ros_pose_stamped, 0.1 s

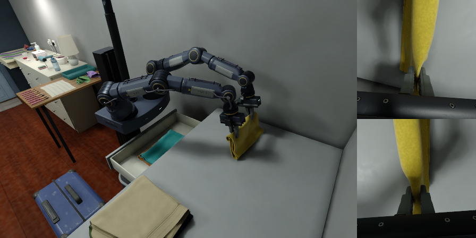R 717 -5 954, 25 -3 -97, 96 -11 25, 12. L 736 183 954, 25 -3 -97, -96 10 -25, 8. Base. Camera 938 -749 1600, -49 65 -58, 83 56 -8
right_pose: {position: {x: 0.7167, y: -0.0051, z: 0.9541}, orientation: {x: 0.739, y: 0.662, z: 0.084, w: 0.092}}
right_gripper: {position: 0.0120}
left_pose: {position: {x: 0.7358, y: 0.1825, z: 0.9539}, orientation: {x: -0.664, y: 0.737, z: -0.093, w: 0.082}}
left_gripper: {position: 0.0078}
base: {forward: 0.0000, left: 0.0000, turn_left: 0.000}

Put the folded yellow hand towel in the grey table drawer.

right_pose: {position: {x: 0.7085, y: -0.0131, z: 0.9891}, orientation: {x: 0.740, y: 0.663, z: 0.074, w: 0.083}}
right_gripper: {position: 0.0074}
left_pose: {position: {x: 0.7271, y: 0.1759, z: 0.9893}, orientation: {x: -0.665, y: 0.739, z: -0.082, w: 0.074}}
left_gripper: {position: 0.0058}
base: {forward: -0.0001, left: 0.0001, turn_left: 0.000}
